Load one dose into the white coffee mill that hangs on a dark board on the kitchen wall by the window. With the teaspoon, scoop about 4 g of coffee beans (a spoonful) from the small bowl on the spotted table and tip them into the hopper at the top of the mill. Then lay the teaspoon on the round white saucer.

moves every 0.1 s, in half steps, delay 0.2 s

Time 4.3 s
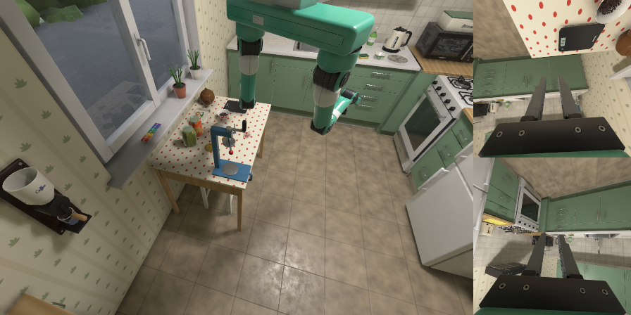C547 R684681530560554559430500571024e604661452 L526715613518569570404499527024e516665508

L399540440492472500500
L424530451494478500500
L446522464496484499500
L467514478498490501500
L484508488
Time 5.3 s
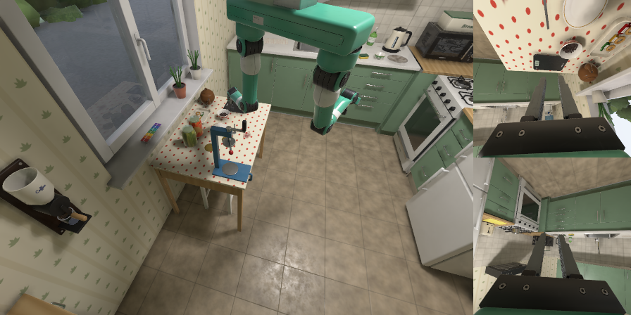C547 R684681530560554559430500571024e604661452 L496726597500574567400500500024e519665501

R504494501501500496500
R511486503501500489500
R521472507500498479500
R528458511499498469500
R535440515500496456500
R537422519499496446500
R538404522498494434500
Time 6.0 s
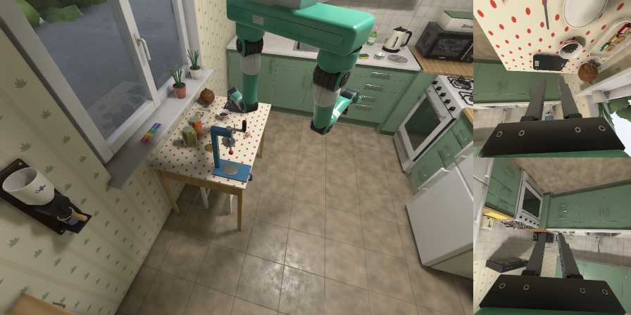C547 R685679531563550559430504571024e604661453 L496726597500574567400500500024e519665501

R531384528497492424500
R519368536496488414500
R500352542495486404500
R475340549495484395500
R443334556492480386500
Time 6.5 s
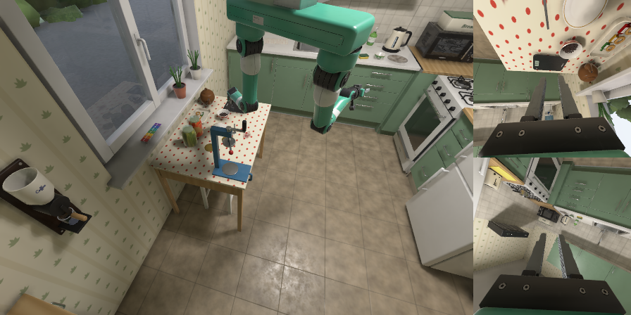C547 R692661535576521562435535568024e604661454 L496726597500574567400500500024e519665501

R409336566490476378500
R371344573488472372500
R339364576486470365500
R314390577478472352500
R308430578469480336500
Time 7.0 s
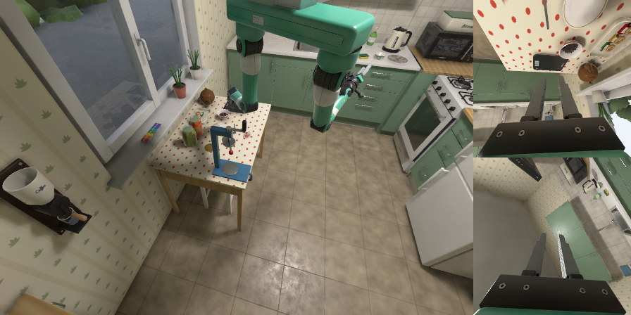C547 R683631546564472571468575558024e604660456 L496726597500574567400500500024e519665501

R320474575465492321500
R345516570465502314500
R375550559470508315500
R399576548477508319500
R418596534486502327500
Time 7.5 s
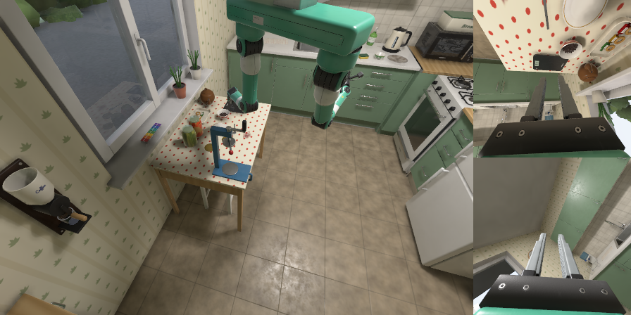C547 R650617560509448585548577542024e607658460 L496726597500574567400500500024e519665501

R430610518490492336500
R442618500495482345500
R451622483498472357500
R459620466502464370500
R468614453506458384500
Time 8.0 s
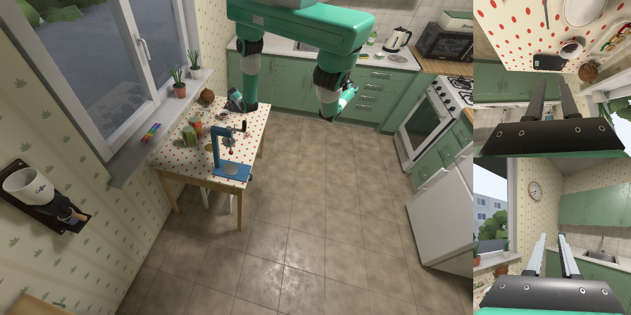C547 R633633566463474589593494537024e616652466 L496726597500574567400500500024e519665501

R475604441509454400500
R481592435508450412500
R488580431508450427500
R492566429508452440500
R495554433507456452500
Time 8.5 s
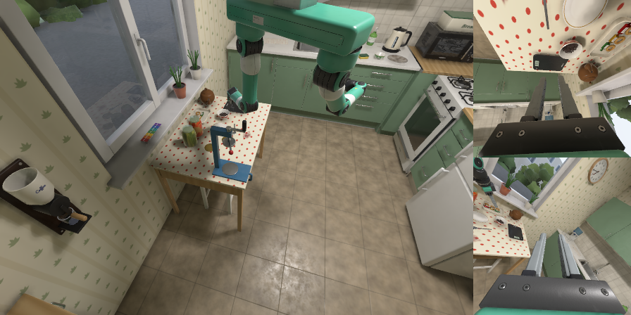C547 R627654558436510576552434553024e624645470 L496726597500574567400500500024e519665501

R497542438507462460500
R498532449506468471500
R499522461504476478500
R500514473502482487500
hold
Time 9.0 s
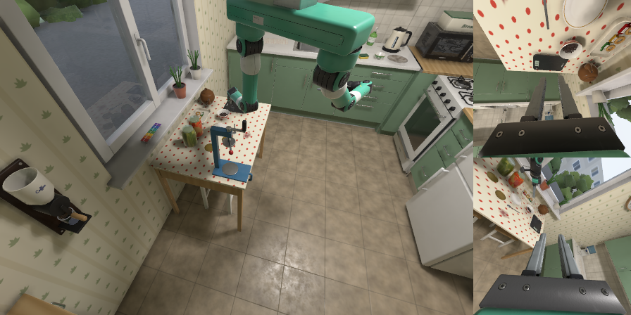C547 R626665546424530558512420558024e629640471 L496726597500574567400500500024e519665501

hold
hold
hold
hold
R500502500 L500502500
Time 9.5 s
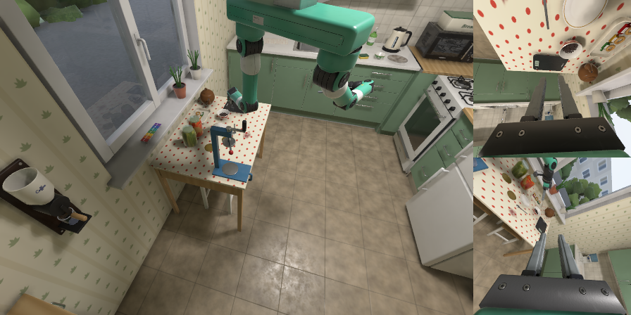C547 R626666543422534552503419558024e631639472 L496726597500574567400500500024e519665501

R500508500e498512499 L500508500e500510500
R500520500e498524499 L500520500e500522500
R500536500e498540499 L500534500e500536500
R500550500e499550498 L500550500e500548500
R500564500e500556500 L500564500e499556502
R500572500e500560500 L500574500e499560504
R500570500e500562500 L500570500e499562502
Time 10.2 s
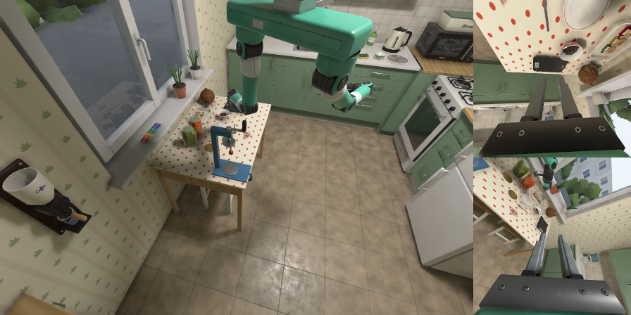C547 R626671543422534552503419558024e631643472 L496731597500574567400500500024e519669501

R500570500e500562500 L500568500e499562502
R500564500e500562500 L500562500e500562500
R500562500e500562500 L500562500e500562500
R500560500e500562500 L500560500e500562500
R500562500e500562500 L500562500e500562500
